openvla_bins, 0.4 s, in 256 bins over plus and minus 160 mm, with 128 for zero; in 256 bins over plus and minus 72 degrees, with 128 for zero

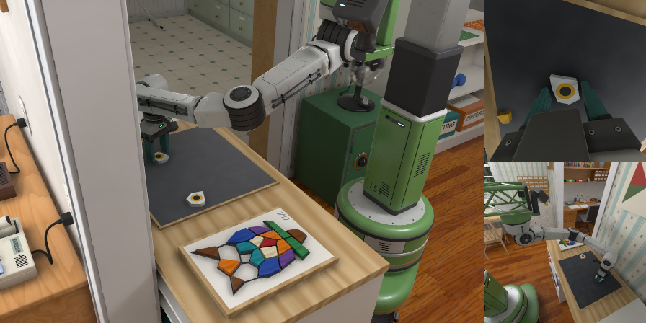R -272 -28 1460, -3 83 55, 54 -45 71, 56. Base. Camera 818, 3 -84 -55

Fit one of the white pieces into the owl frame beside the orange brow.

128 129 129 128 127 127 110 128 128 128
